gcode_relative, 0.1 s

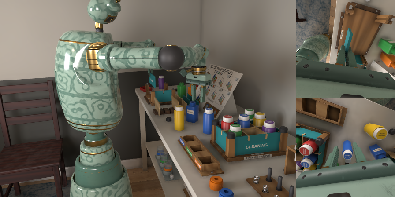R 498 -215 991, 0 0 -100, -50 86 0, 40. L 402 487 989, 0 0 -100, 100 0 0, 5. Base. Camera 79 -1315 1325, 16 95 -27, 98 -17 -4

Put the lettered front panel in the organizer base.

T2 G91 G1 X-3.3 Y12.2 Z-2.8 A0.0 B0.0 C0.0 S0.0
